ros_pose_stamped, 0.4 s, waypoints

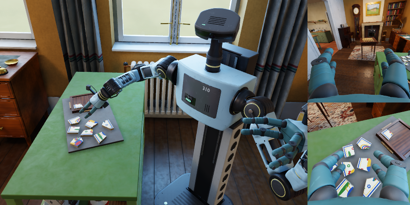R 405 -482 906, 37 -57 -73, -84 -55 0, 67, tips 19 -41 131, 19 42 131, -19 42 131, -19 -42 131. L 361 372 1241, 85 -52 -7, -52 -85 -7, 112, tips 19 66 131, 19 -66 131, -19 -66 131, -19 66 131. Base. Camera 872 533 1644, -57 -62 -54, -75 67 2
right_pose: {position: {x: 0.4052, y: -0.4823, z: 0.9056}, orientation: {x: 0.818, y: -0.444, z: 0.322, w: 0.172}}
right_gripper: {position: 0.0670}
right_thumb: {thumb_x: 0.0186, thumb_y: -0.0415, thumb_z: 0.1311}
right_index: {index_x: 0.0186, index_y: 0.0417, index_z: 0.1313}
right_middle: {middle_x: -0.0186, middle_y: 0.0417, middle_z: 0.1313}
right_ring: {ring_x: -0.0186, ring_y: -0.0419, ring_z: 0.1313}
left_pose: {position: {x: 0.3607, y: 0.3725, z: 1.2411}, orientation: {x: 0.697, y: -0.220, z: 0.662, w: 0.162}}
left_gripper: {position: 0.1117}
left_thumb: {thumb_x: 0.0186, thumb_y: 0.0661, thumb_z: 0.1310}
left_index: {index_x: 0.0186, index_y: -0.0661, index_z: 0.1310}
left_middle: {middle_x: -0.0186, middle_y: -0.0661, middle_z: 0.1310}
left_ring: {ring_x: -0.0186, ring_y: 0.0662, ring_z: 0.1310}
base: {forward: 0.0000, left: 0.0000, turn_left: 0.000}

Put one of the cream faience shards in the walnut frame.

right_pose: {position: {x: 0.3945, y: -0.5133, z: 0.8033}, orientation: {x: 0.791, y: -0.513, z: 0.277, w: 0.186}}
right_gripper: {position: 0.0675}
right_thumb: {thumb_x: 0.0186, thumb_y: -0.0417, thumb_z: 0.1311}
right_index: {index_x: 0.0186, index_y: 0.0423, index_z: 0.1312}
right_middle: {middle_x: -0.0186, middle_y: 0.0423, middle_z: 0.1312}
right_ring: {ring_x: -0.0186, ring_y: -0.0422, ring_z: 0.1313}
left_pose: {position: {x: 0.3611, y: 0.3722, z: 1.2410}, orientation: {x: 0.698, y: -0.220, z: 0.662, w: 0.162}}
